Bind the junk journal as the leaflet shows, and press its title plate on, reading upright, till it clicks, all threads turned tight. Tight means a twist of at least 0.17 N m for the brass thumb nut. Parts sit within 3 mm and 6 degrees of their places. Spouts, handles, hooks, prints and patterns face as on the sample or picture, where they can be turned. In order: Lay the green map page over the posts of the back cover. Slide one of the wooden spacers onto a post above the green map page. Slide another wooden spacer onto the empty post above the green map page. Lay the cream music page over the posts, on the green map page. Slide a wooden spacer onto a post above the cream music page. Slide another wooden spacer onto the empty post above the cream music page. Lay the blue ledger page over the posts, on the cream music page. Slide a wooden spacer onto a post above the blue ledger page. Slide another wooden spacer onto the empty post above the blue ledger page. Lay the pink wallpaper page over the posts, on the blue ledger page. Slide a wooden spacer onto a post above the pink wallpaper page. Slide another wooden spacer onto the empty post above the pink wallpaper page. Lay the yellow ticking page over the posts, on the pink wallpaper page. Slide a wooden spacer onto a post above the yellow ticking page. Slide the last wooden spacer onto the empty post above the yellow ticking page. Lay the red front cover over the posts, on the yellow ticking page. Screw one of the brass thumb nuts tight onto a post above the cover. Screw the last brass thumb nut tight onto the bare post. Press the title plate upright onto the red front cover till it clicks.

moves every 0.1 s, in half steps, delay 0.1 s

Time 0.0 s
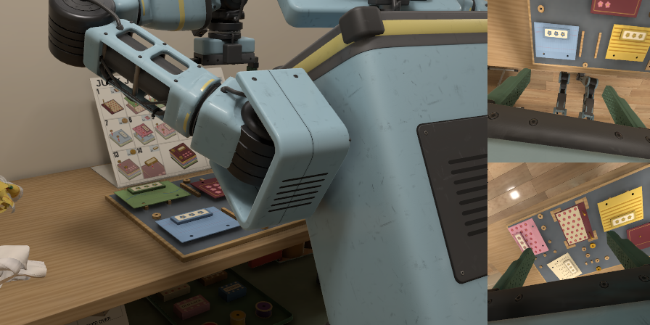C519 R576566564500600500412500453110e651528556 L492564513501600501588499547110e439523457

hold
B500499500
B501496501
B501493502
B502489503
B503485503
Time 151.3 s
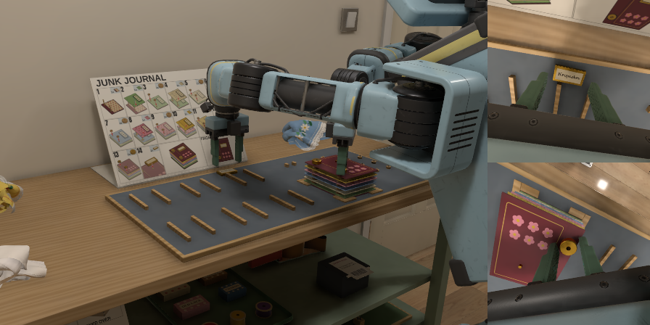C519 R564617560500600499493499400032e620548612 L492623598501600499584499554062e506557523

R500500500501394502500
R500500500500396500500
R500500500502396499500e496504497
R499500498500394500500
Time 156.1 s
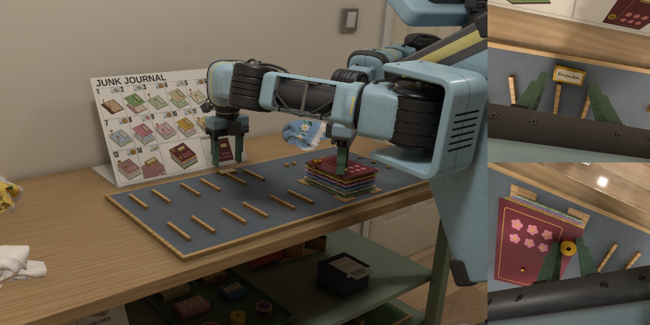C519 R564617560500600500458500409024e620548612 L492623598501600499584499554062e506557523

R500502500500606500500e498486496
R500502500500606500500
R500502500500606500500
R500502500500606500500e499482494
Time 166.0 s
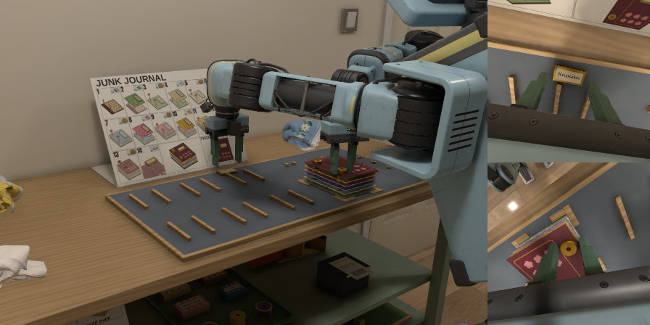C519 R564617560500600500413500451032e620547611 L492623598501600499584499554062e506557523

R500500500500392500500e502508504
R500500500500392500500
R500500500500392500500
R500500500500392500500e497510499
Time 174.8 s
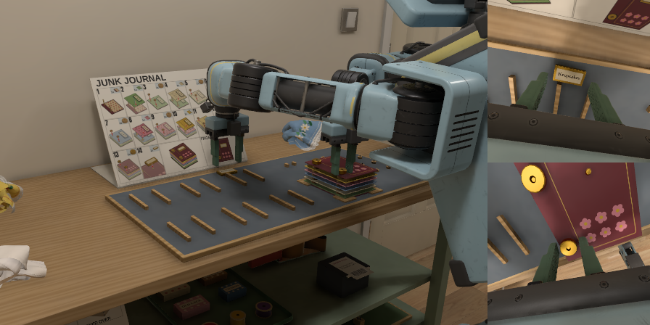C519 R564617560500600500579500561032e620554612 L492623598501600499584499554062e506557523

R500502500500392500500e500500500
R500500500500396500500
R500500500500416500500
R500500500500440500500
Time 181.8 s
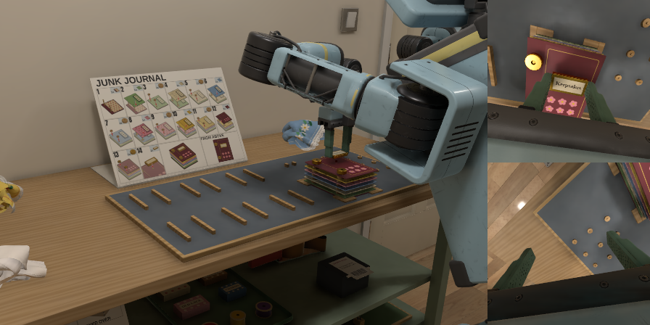C519 R612600600500600500402500481110e682542634 L565612585501600500581499558051e512543529

L498510501
L499518503
L501520502498500501500
L500516500
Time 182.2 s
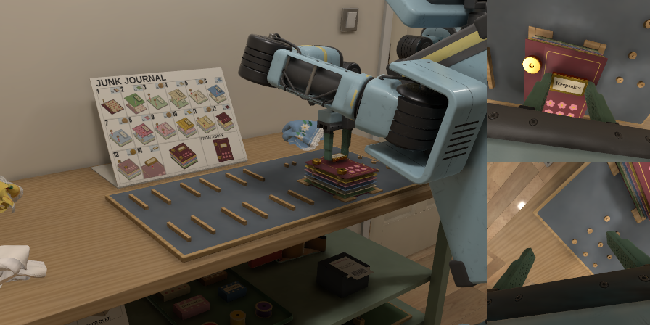C519 R612600600500600500402500481110e682542634 L565615585501600500581499558051e512545529

hold
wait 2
L500504500
L500508500
L500512500
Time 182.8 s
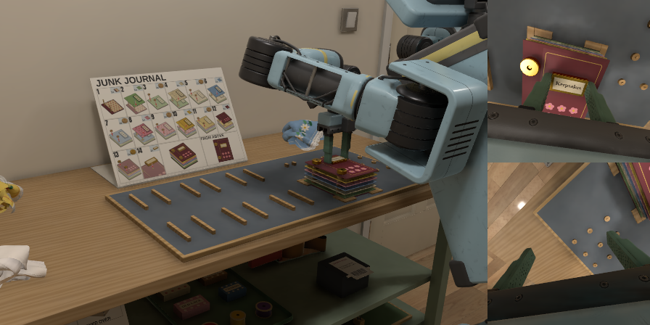C519 R612600600500600500402500481110e682542634 L565616585501600500581499558051e512545530

L500518500
L500524500501500502500
L500528500
L499530498
L500532500
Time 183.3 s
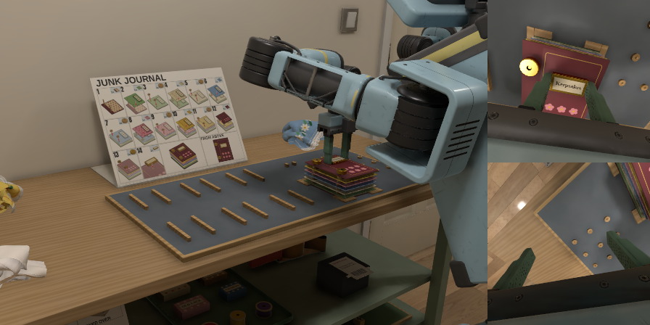C519 R612600600500600500402500481110e682542634 L565616585500600500581499559051e512546530

hold
hold
L500524500
L500514500
L500506500
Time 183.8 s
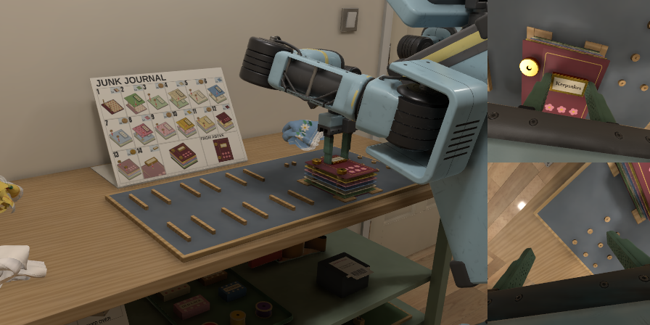C519 R612600600500600500402500481110e682542634 L565616585500600501581500559051e512546530

L500498500
L500496500
hold
hold
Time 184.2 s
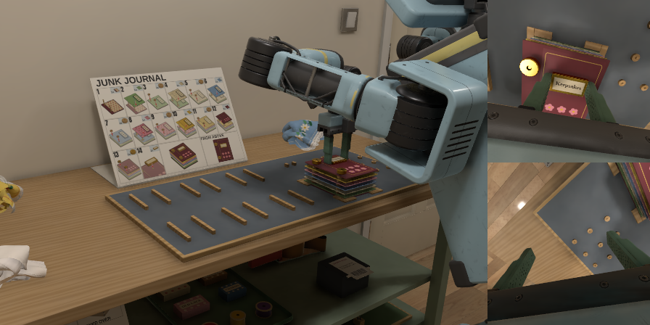C519 R612600600500600500402500481110e682542634 L565616585500600500581499559051e512546530

hold
L500500500499500498510
L500498500499500498507e503492501
L498486496
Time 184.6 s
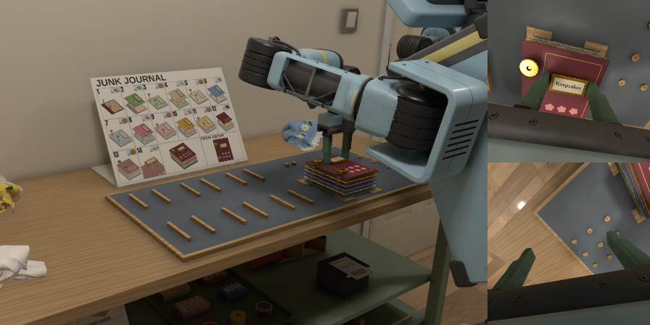C519 R612600600500600500402500481110e682542633 L564616585501600500581499559058e512545529

L493470492
L478458471
L460450451
L445456432
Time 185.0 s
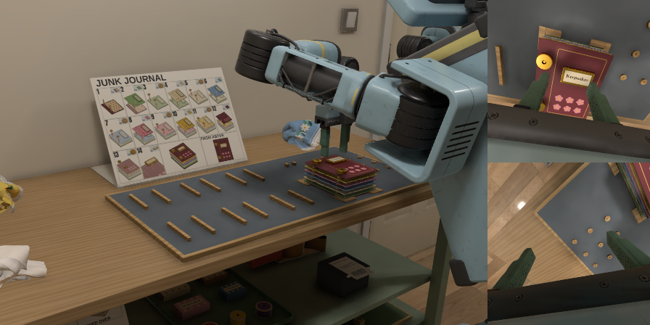C519 R612600600500600500402500481110e682542634 L560607579501600500581499559058e508540522

L436468421500500500540
L432476416500500500540e457490396
L431480415498500501540e463492390
L432480416498500501532
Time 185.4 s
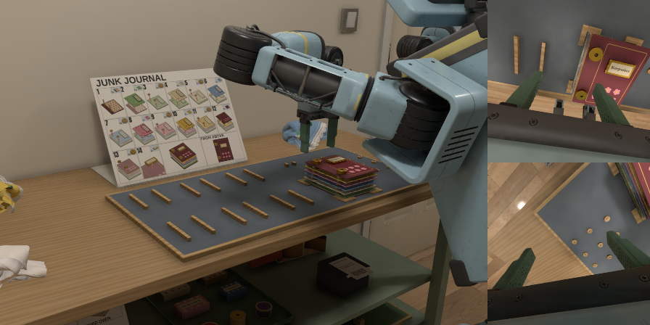C519 R612600600500600500402500481110e682542634 L545601561501600501581499558092e498539499

L432482416
L435486419500500500500
L443490429
L459498450e499514432
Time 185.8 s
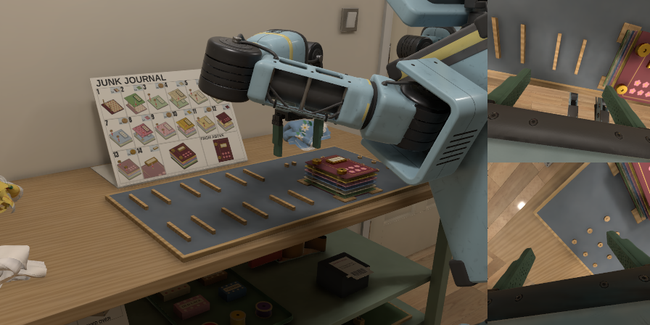C519 R612600600500600500402500481110e682542634 L531598544501600501581499558110e494543474

L476506472e500506459
L489506488
hold
hold
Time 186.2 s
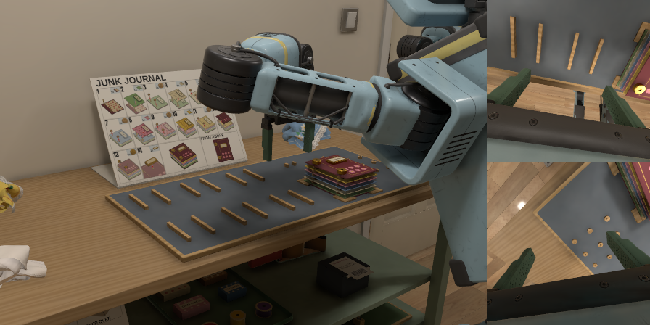C519 R612600600500600500402500481110e682542634 L528599540501600501581499558110e495544469

hold
hold
hold
hold
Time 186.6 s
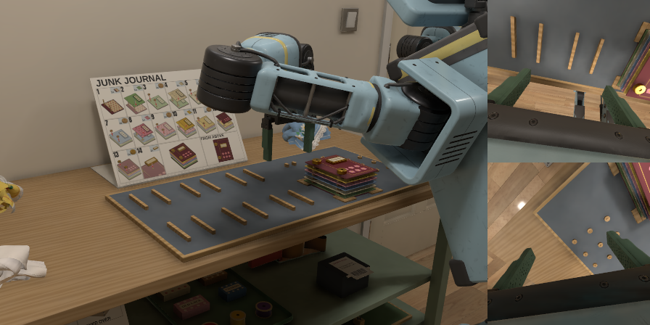C519 R612600600500600500402500481110e682542634 L528599540501600501581499558110e495544469

hold
hold
